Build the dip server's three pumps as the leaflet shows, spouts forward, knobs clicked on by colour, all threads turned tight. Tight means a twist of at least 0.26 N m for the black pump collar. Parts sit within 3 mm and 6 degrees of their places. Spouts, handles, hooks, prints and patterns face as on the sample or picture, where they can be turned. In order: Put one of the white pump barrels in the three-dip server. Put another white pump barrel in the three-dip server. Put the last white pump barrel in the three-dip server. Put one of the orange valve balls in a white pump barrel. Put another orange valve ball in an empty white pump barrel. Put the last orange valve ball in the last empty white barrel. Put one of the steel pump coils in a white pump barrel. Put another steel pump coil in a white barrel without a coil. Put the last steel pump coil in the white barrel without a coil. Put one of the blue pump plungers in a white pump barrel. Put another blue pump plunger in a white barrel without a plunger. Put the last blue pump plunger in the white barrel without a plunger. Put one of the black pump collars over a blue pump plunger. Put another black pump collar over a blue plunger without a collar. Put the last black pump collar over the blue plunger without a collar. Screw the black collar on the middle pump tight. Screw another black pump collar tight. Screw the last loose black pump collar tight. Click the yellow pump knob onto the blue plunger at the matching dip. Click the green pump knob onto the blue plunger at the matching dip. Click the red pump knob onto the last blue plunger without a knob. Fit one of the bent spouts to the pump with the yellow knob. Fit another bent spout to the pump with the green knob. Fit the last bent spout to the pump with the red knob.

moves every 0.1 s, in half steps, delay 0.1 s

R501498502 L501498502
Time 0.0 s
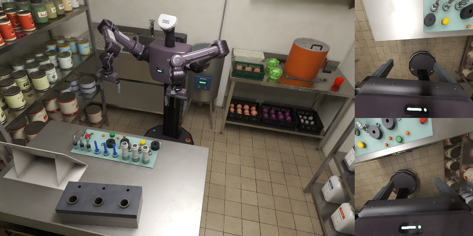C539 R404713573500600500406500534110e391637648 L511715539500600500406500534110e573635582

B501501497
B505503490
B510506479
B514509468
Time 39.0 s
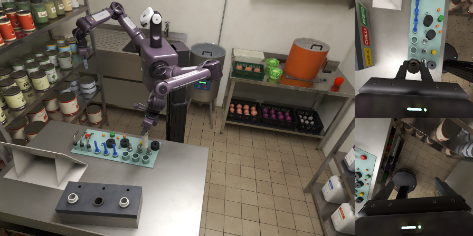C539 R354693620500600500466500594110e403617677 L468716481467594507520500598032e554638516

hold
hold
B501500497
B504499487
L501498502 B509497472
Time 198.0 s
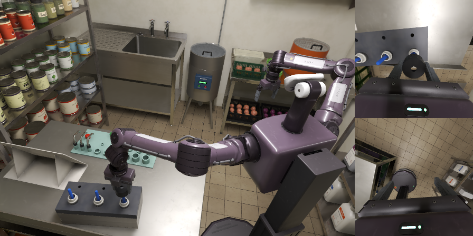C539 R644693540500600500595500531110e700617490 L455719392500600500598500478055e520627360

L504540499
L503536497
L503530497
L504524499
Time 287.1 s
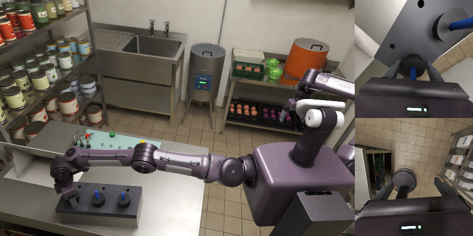C539 R666693490500600500600500507110e708617427 L398742394500600500561500420069e482661387

L505498496498392501500
L504496499500394500500e501498502
L505498496500394500500
L506496498500394500500e501498502
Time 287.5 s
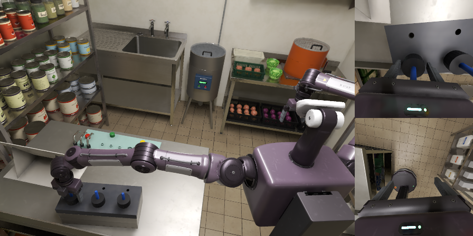C539 R666693490500600500600500507110e708617427 L398742394500600500599500489069e482661387

L505498496500394500500
L504498499500394500500e501500502
L503498497500392500500
L506496498500392500500
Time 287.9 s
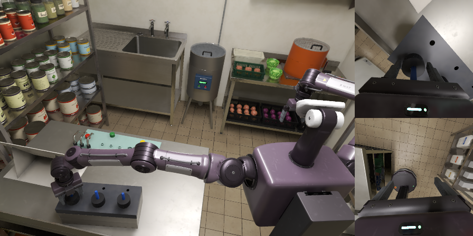C539 R666693490500600500600500507110e708617427 L398742395500600500576500565069e482661388

L505496496500396500500e501502502
L503496497501412502500
L506496498501432502500
L505498496500462500500
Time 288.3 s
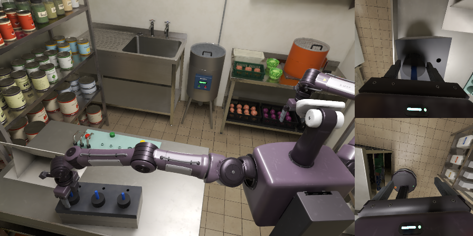C539 R666693490500600500600500507110e708617427 L398742395500600499511501599069e482661388

hold
hold
L504496499500500500482
hold
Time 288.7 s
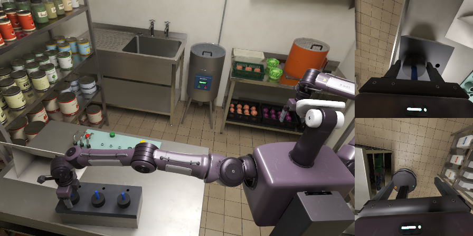C539 R666693490500600500600500507110e708617427 L398742394500600499494501600069e482662388

hold
hold
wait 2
L506496498500500500494
hold
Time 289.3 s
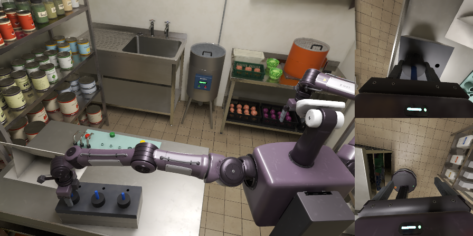C539 R666693490500600500600500507110e708617427 L398742395500600499494501600055e482662388

hold
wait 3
L508496498
hold
hold
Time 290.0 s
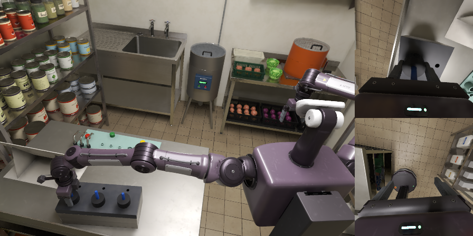C539 R666693490500600500600500507110e708617427 L398742395500600499494501600055e482662388

hold
L508496498500526500500
L508496498500556500500
L508496498502578499500
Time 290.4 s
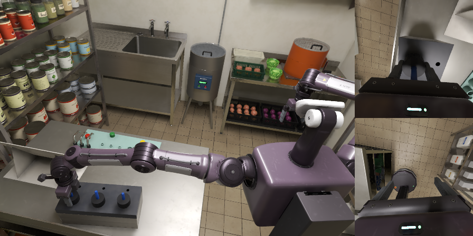C539 R666693490500600500600500507110e708617427 L398742394500600499507501600055e482661388

L508496498502594499500
L506496498500602500500
L508496499502604499500
L508496499502604499500
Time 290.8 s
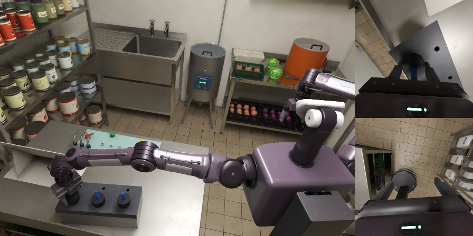C539 R666693490500600500600500507110e708617427 L398742394500600499570501571055e483659387

L508496499500604500500
L508496499500604500500
L508496499500604500500
L508496499500604500500
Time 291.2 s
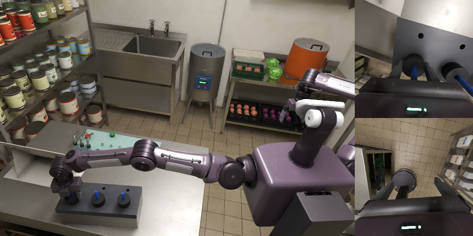C539 R666693490500600500600500507110e708617427 L398742394499600500600501501055e483656386

L508496499499604498500
L508496499499604498500
L510496499500604500500
L510496499500604500500
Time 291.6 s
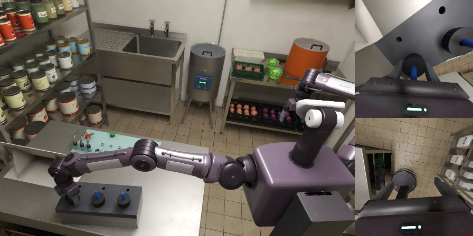C539 R666693490500600500600500507110e708617427 L398743394499600500571501430055e483655386

L510496499499604498500
L510496499500604500500e494534496
L510496499500602500500e494532496
L510496499500604500500
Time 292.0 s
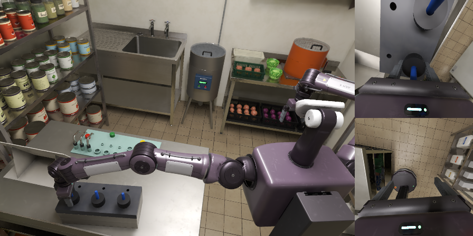C539 R666693490500600500600500507110e708617427 L397743395500600501500501400055e482658385

L510496497500604500500
L510496497498604501500e500510500
L510496497498604501500e501500504
L510496497500602500500e498494507
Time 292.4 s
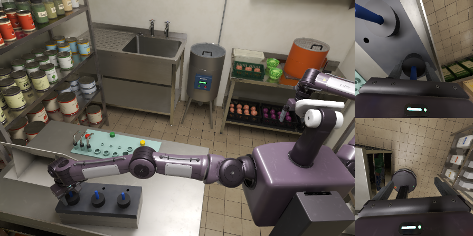C539 R666693490500600500600500507110e708617427 L398743395500600501430501429055e482662384

L510496497500604500500e501496504
L510496497500604500500e503500501
L510496497500604500500e501502502
L510496497500602500500e501502502
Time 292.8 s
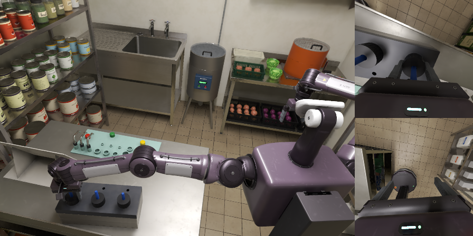C539 R666693490500600500600500507110e709617427 L398743395501600500400501499055e482662384

L510496497500602500500e501502502
L508496498500604500500e501498504
L508496498500604500500e501498504
L508496498500604500500e501498504
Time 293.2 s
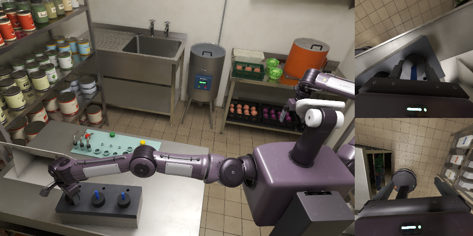C539 R666693490500600500600500507110e709617427 L398743395501600500428501570055e482662384

L508496498500600500500e501502502
L508496498500584500500e500506500
L508496498500566500500e500506500
L508496498500556500500
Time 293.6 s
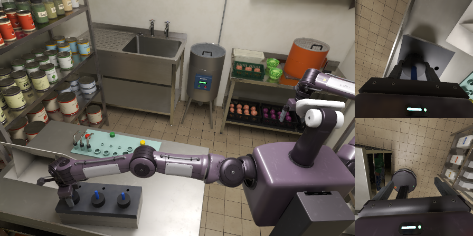C539 R666693490500600500600500507110e708617427 L398743395500600499488501599055e482662384

L508496498500552500500
L508496498500534500500
L506496498500520500500
hold
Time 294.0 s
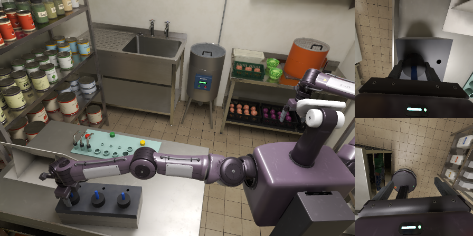C539 R666693490500600500600500507110e708617427 L398743394500600500514500599056e482664383

hold
L506496498500508500513
hold
hold
hold
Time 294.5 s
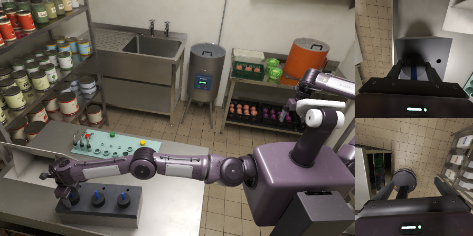C539 R666693490500600500600500507110e708617427 L398743395500600500517500599069e482664383

L505496496
L505488496
L505474496
L505452496
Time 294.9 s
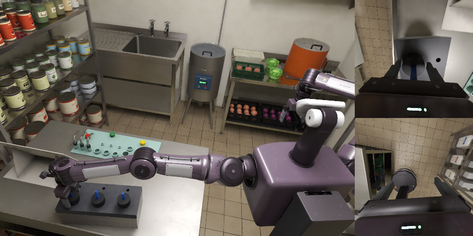C539 R666693490500600500600500507110e708617427 L398741395500600500518500598069e482664383

L505434496
L506422498
L506420498
L505430496
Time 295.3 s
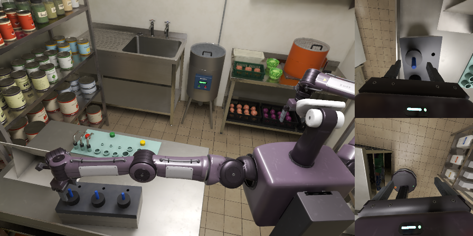C539 R666693490500600500600500507110e708617427 L398727395500600500518500598069e482663380

L505446496e499486503
L504462499e501480504
L504474499e501484504
hold
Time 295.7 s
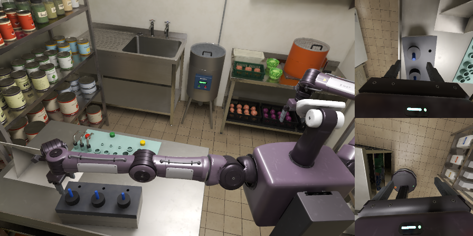C539 R666693490500600500600500507110e708617427 L398716395500600500518500598069e482661379

L505494496
hold
hold
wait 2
L504500499
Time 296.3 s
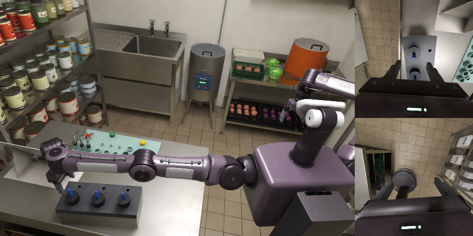C539 R666693490500600500600500507110e708617427 L398716394500600500518500598069e482661379

hold
L503498497
hold
hold
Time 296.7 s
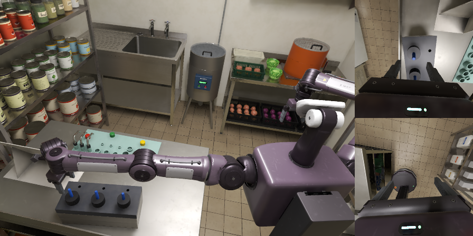C539 R666693490500600500600500507110e708617427 L398716395500600500518500598069e482661379

B501499501
B506495507
B516487517
B528477529
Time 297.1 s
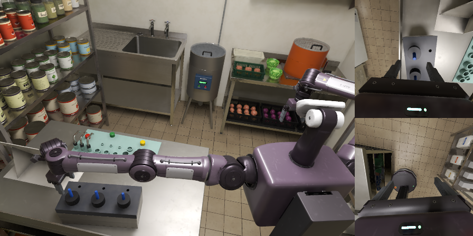C539 R666693490500600500600500507110e709617429 L398716393500600500517500598069e483661379

B537470539
B543466545
B546464547
B544465546
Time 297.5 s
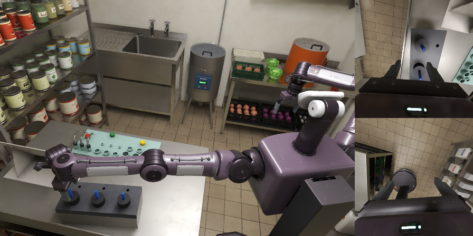C539 R663694512500600500598500518110e712617455 L408716386500600500506500600069e492661381

B539470542
B531476533
B521484522
B509493510
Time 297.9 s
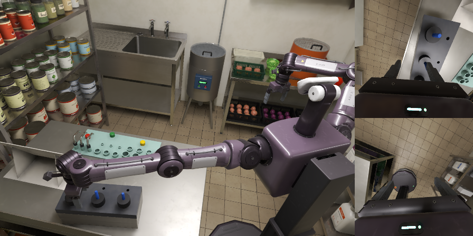C539 R656694537500600500595500531110e711617485 L419716379500600500494500600069e504662383

hold
hold
hold
hold
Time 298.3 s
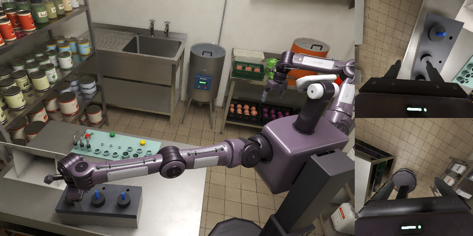C539 R654693538500600500595500532110e711617489 L420716376500600500492500600069e505662384

hold
hold
hold
hold
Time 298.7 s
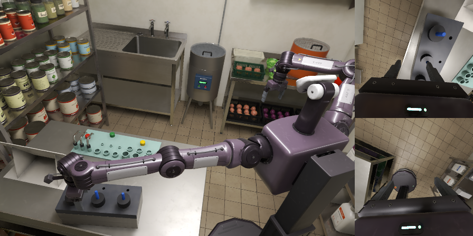C539 R654694539500600500595500532110e711617489 L420716378500600500492500600069e505661384

hold
hold
L504496501500498500500
L503496503503492501500
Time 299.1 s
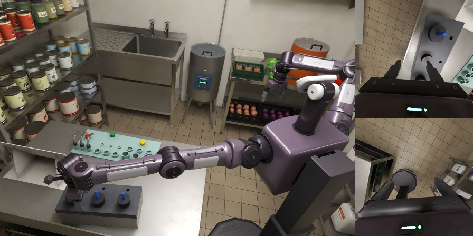C539 R654693539500600500595500532110e711617489 L420716377500600500492500600069e505661384

L500496506504484501500
L497496509505474503500
L494496513508464504500
L490496516511456503500
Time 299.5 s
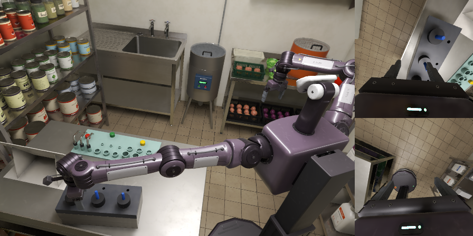C539 R654693539500600500595500532110e711617489 L419716379499600502480498598069e505661384

L487494519513446500500e501480508
L486492521515436499500e502472508
L487490523515428499500
L486490521516422497500
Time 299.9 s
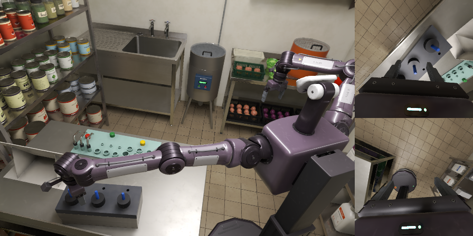C539 R654693539500600500595500532110e711617489 L415715383496599511442489581069e505657385

L486490521520416496500
L485492520519410494500
L487490517520406489500
L490490516521402487500
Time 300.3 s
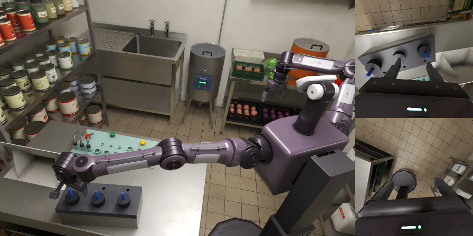C539 R654693539500600500595500532110e711617489 L411714388490598520405484528069e506653386

L494492515520398485500
L501492510519396481500
L506492506518394479500
L512494504516394478500
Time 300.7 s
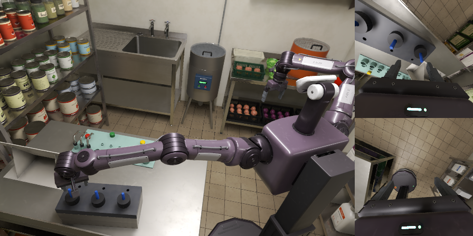C539 R654693539500600500595500532110e711617489 L409713391484596525413498452069e507646387

L519494500515396476500
L525494498513396477500
L530494496511398475500
L538494494509402476500
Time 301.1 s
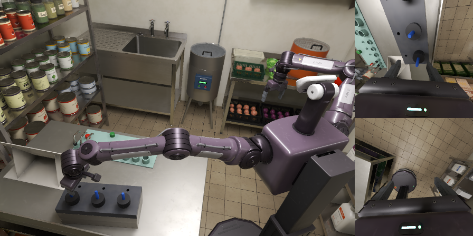C539 R654693539500600500595500532110e711617489 L412712392482596522476518405069e510640386

L544496492507404477500
L547494491505408477500
L549492488501416479500e511478496
L551490488499422479500e512476498
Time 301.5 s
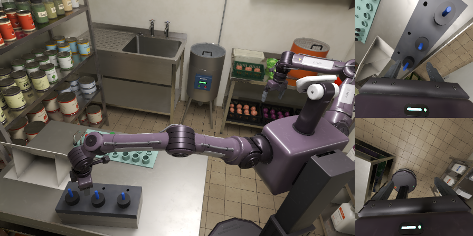C539 R654693539500600500595500532110e711617489 L420711391485598516549521416069e512635384

L553490487498426482500
L551490489497432484500
L549490488496440487500
L544490488494448487500
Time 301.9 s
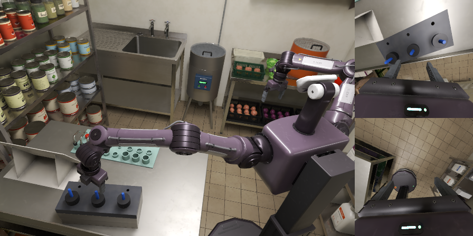C539 R654693539500600500595500532110e711617489 L432709388492599507592510462069e516629380

L541490489494456489500
L535490491495464491500
L530492494496472493500
L522494495496480495500
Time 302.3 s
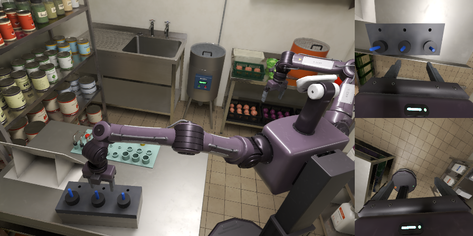C539 R654693539500600500595500532110e711617489 L439708387498600502599502490069e518628379

L513494496497488497500
L508496498
L504498499500498500500
hold
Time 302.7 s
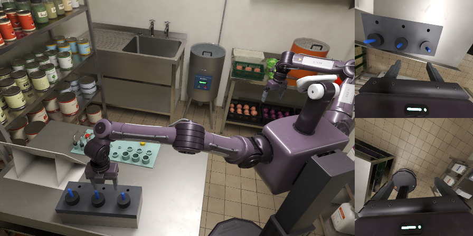C539 R654693539500600500595500532110e711617489 L441707386500600500600500500069e518627380

hold
L510508499
L518520503
L528538510
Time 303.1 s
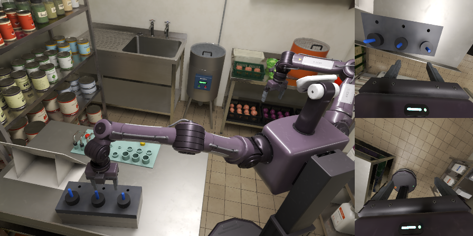C539 R654693539500600500595500532110e711617489 L442708386500600500600500501069e518627379

L540554512
L545566515
L545568515
L540562514
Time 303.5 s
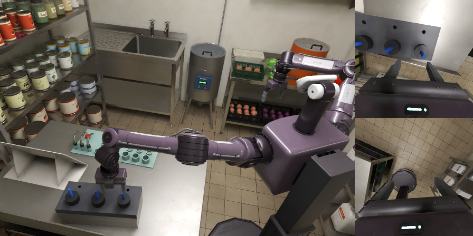C539 R654693539500600500595500532110e711617489 L449719389500600500600500501069e521630370

L530550509
L518532505
L509518501
L504508499
